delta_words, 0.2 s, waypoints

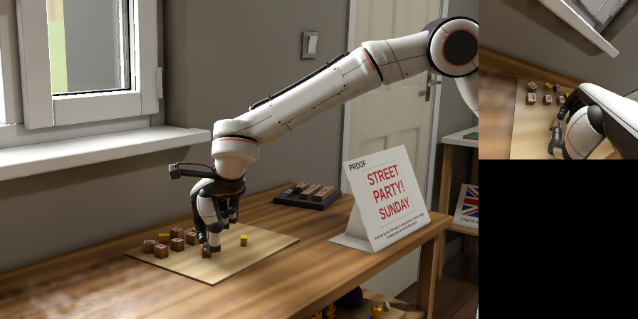R -64 446 1141, -1 100 0, -29 0 96, 6, tips 24 46 154, 25 86 156, 9 62 103, -14 57 92, -30 56 83. Base. Camera 1218, 0 21 98, 100 -1 0

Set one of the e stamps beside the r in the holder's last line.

R right 0 close 6t502512495i502490495m500499495r500500496l501501496 B500500500
